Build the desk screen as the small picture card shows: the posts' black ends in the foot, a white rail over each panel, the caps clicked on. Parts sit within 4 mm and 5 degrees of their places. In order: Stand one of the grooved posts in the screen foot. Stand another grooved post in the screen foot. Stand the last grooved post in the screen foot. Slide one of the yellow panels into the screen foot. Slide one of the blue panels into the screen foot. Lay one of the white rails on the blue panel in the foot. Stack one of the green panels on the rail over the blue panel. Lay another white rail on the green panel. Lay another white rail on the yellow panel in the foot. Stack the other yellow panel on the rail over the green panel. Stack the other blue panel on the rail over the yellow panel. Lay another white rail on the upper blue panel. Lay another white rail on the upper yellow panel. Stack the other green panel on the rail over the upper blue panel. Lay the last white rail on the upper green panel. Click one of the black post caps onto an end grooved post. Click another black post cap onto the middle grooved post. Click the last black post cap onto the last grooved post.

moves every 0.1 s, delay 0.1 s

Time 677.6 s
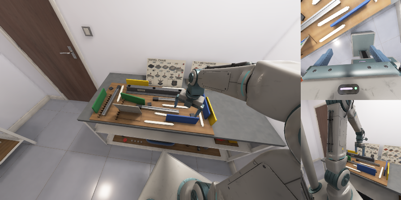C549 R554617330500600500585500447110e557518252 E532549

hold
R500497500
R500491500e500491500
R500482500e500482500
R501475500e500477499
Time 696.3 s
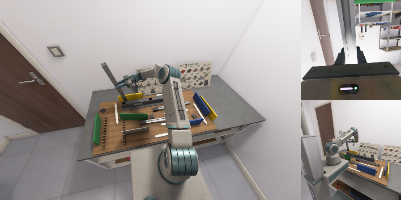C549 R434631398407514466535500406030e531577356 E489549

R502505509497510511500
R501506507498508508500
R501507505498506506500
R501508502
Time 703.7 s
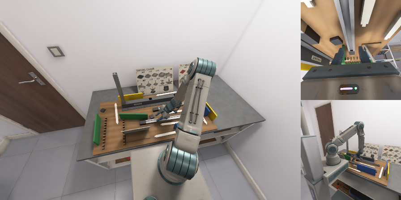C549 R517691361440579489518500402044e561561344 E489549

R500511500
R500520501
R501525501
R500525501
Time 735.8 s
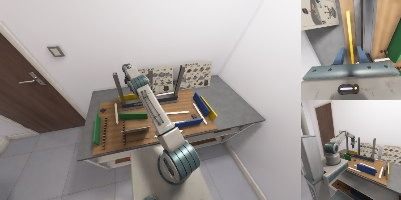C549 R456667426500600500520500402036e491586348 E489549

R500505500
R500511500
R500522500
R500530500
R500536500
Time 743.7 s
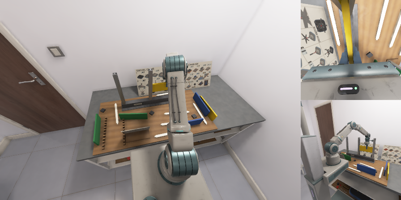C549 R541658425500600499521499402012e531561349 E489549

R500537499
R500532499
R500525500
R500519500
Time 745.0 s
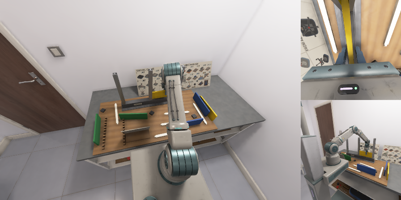C549 R541678425500600499521499402028e531571354 E489549

R500496500
R500490500
R500481500
R500470500
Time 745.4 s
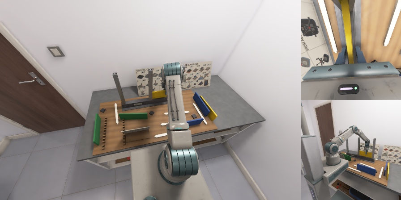C549 R541676425500600499521499402028e531569353 E489549

R500465500
R500467500
R502474497
R506480493
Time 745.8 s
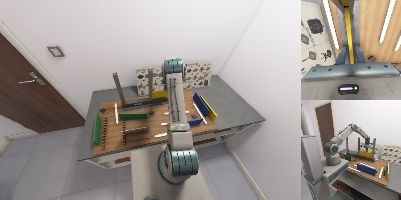C549 R541663425500600499521499402028e531561349 E489549

R513482482
R521481471
R528481462500500500508
R532483457
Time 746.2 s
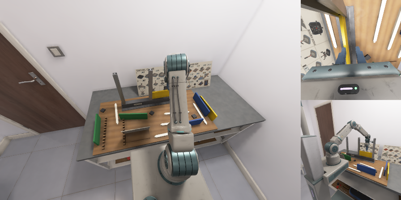C549 R547655416500600500521500402028e534551341 E489549

R533487454
R533491452
R532496452
R532501452
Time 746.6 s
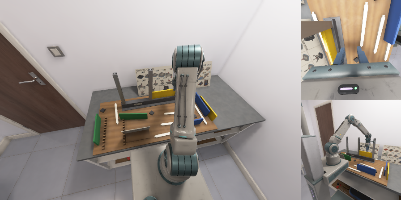C549 R561650398500600500521500402036e540539329 E489549

R532505451
R532507451
R531510451
R530514452
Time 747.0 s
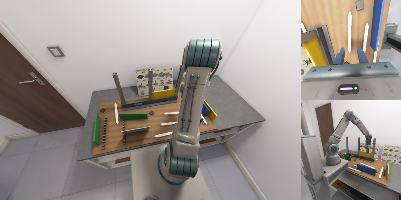C549 R575652378500600500521500402036e547533321 E489549

R528518454500500500500
R527521457e524499490
R523521462e523502494
R518520470
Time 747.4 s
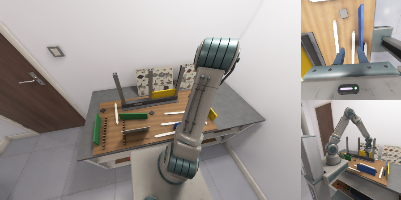C549 R586660359500600500521500402036e556532317 E489549

R511517479
R507513488
R503508495
hold
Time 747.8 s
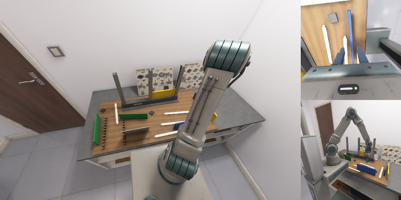C549 R591667351500600500521500402036e560534317 E489549

R500501500
hold
hold
R500504500
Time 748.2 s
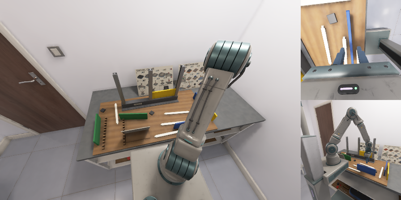C549 R591667351500600500521500402036e560534318 E489549

R500511501
R500521501
R501530501
R501536500
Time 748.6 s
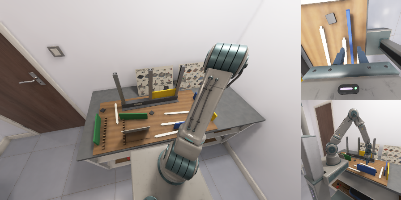C549 R591675352500600500521500402036e564539322 E489549

R500537500
R499533500
R500528499
R500522500
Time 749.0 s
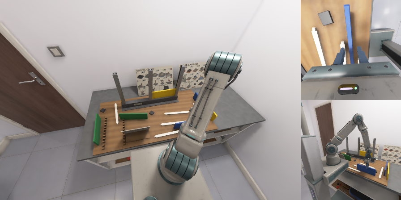C549 R591689352500600500521500402036e571548330 E489549

R500518500
R500512500
R500507500
R500503500
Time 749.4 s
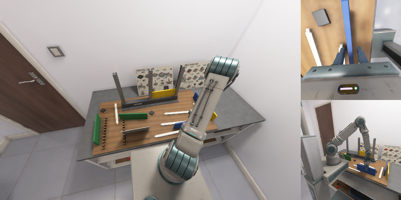C549 R591695352500600500521500402036e573553332 E489549

hold
hold
R500500500500500500464
hold
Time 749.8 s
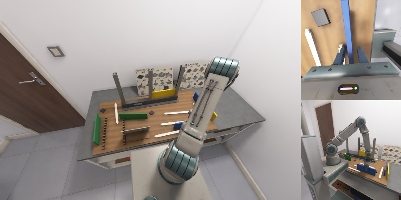C549 R592695352500600500521500402027e574553332 E489549

hold
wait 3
R500495500
R500489500
R499480500
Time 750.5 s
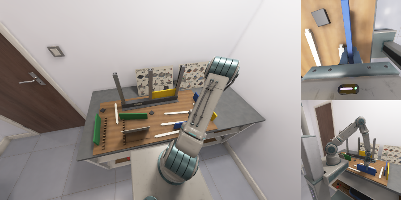C549 R592694352500600500521500402012e573551331 E489549

R499472500
R499468501
R497468502
R491466506
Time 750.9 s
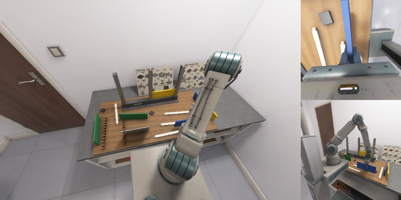C549 R591683352500600500521500402012e566543326 E489549

R485463511
R478458516
R473455519
R470454521
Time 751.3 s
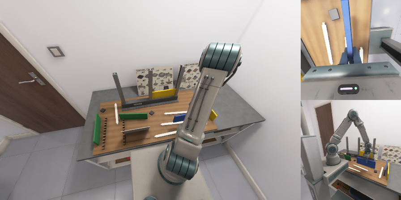C549 R584667357500600500520500402012e553533319 E489549

R469455521500500501500
R468457523
R466458524
R464460524
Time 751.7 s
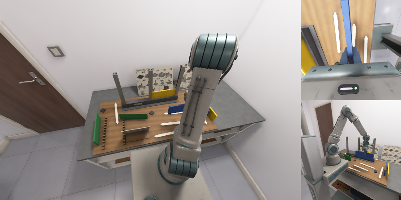C549 R571649366499600500521500402012e542527311 E489549

R463461524
R463462524
R463462524
R463461524
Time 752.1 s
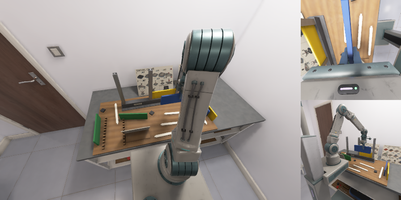C549 R555632375499600500521500402012e536524305 E489549

R464460523
R464460523
R464460522
R463460522
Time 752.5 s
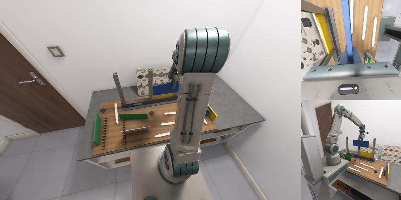C549 R540616384499600500521500402012e531524304 E489549

R463460522
R461463521
R458465521
R454470521
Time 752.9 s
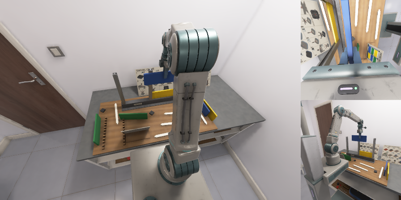C549 R524600393499600500521500402012e527526308 E489549

R452474521
R450479520
R448482520e484517524
R447487520
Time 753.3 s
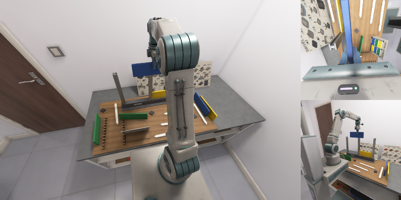C549 R504589401499600499521500402012e520531317 E489549

R448490519
R452494516
R458497513
R469501510
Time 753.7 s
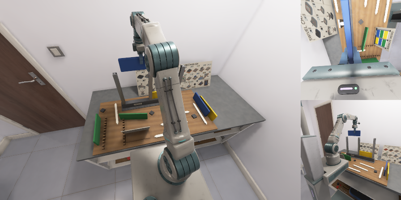C549 R483586408499600499521500402012e511542327 E489549

R480503507
R490506504
R497506501
R500505500
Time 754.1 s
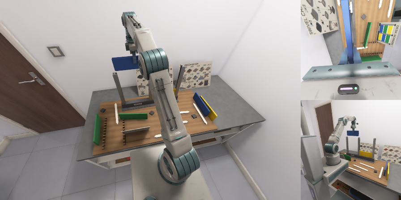C549 R475588410499600500521500402012e508546330 E489549

hold
hold
hold
R501503499
R500506499
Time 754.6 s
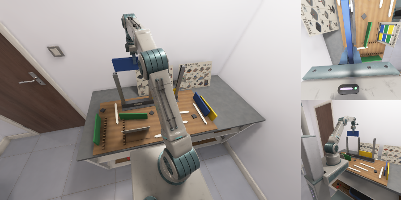C549 R475589410499600500521500402012e508545330 E489549

R500509499
R500510500
R501511500
R500511500
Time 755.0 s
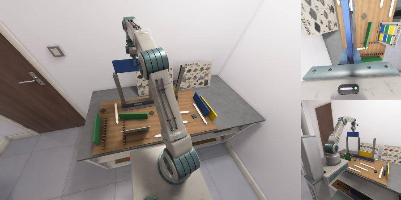C549 R475593410499600500521500402012e508544329 E489549

R500514499
R500518500
R500527500
R500536500
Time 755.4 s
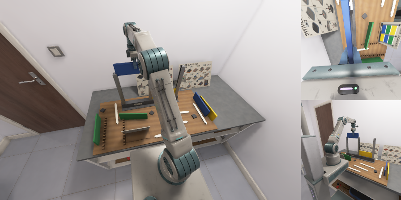C549 R475600410499600500521500402012e507544329 E489549

R500543499
R500545499
R500547500
R500548500
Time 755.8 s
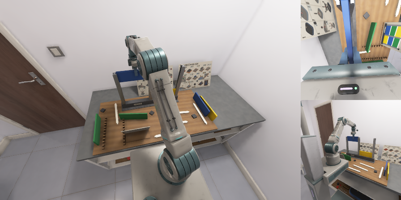C549 R475618410499600500521500402012e506546330 E489549

R500548500
R500547500
R500547499
R500548500
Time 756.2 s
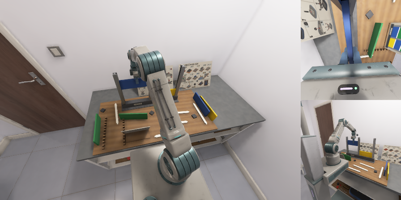C549 R475638411499600500521500402012e504551334 E489549

R500548499
R500547500
R500545500
R500542500
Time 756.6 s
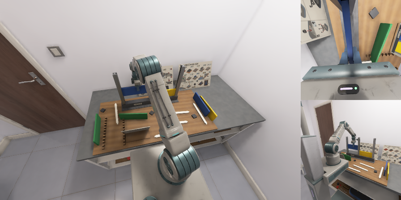C549 R475658411499600500521500402012e502559339 E489549

R500537499
R500532500
R500525500
R500519500500501500500
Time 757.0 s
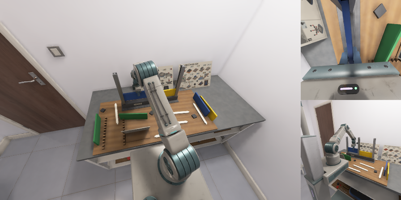C549 R475673411500600500521500402012e500566343 E489549

R501513500
R500507500
R500503500
hold
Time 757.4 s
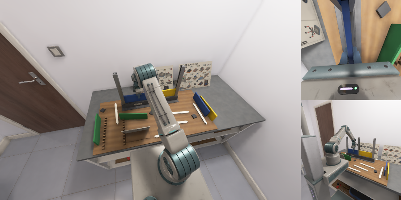C549 R475678411500600500520500402012e499568344 E489549

hold
R500502500500500500516
hold
hold
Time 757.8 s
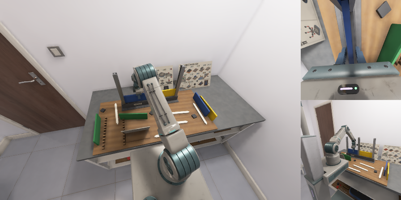C549 R475678411500600500520500402028e499568344 E489549

hold
R500497500
R500492500
R500482500
R501471499
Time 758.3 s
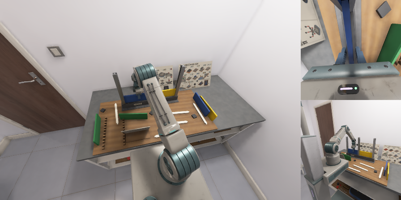C549 R475676411500600500520500402028e499566343 E489549

R500459500
R500450500
R500445500e510475486
R501444500
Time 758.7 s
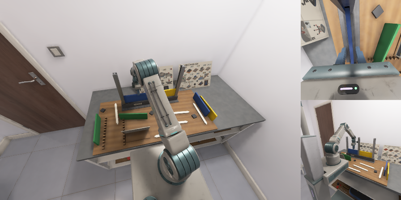C549 R475659411499600500520500402028e502556338 E489549

R501448499499499500516
R498454497499497500500
R496463493500495500500
R494472489500491500500
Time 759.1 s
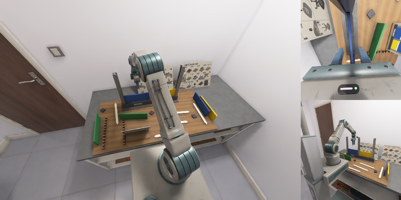C549 R475638410499600499523500403044e505549332 E489549

R492480484500487499500
R489487480500484499500
R487491478500482499500
R486495477500481499500
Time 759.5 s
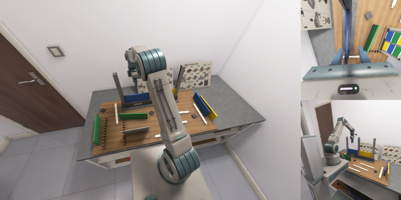C549 R471630402500600500541500409044e505543326 E489549

R485499477500481500500
R484502477500481500500
R483504478500481500500
R481507478500481500500
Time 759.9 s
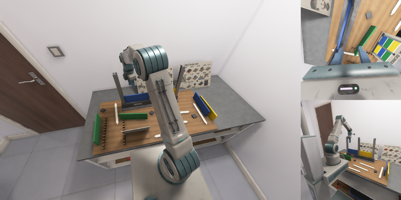C549 R465630393501600500564500423044e505539322 E489549

R478510479500482499500
R475513481500481499500
R471518483501481500500
R466524485500481500500
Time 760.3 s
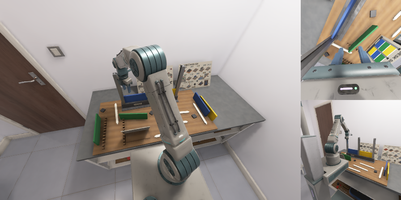C549 R456635385501600501583499444044e501540320 E489549

R462529488500482500500
R459533493500482500500
R459536498501483500500
R460538500501483500500
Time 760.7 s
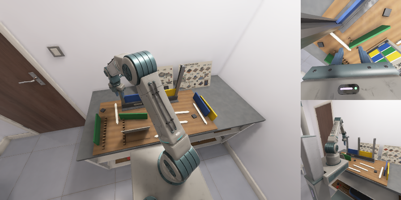C549 R440647380501600502594499467044e492549324 E489549

R462539502501482501500
R465539504501481501500
R470538506501481501500
R475538507500481500500
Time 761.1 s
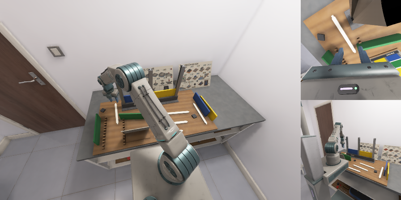C549 R425663381500600503600500493044e482564330 E489549

R482537508499482500500
R489537509499482500500
R496533510499485501500
R501529508498488500500
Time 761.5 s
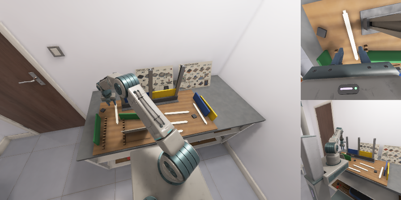C549 R418679384500600502598499519044e478579336 E489549

R503523506498491500500
R502517503499495500500
R501509502
hold
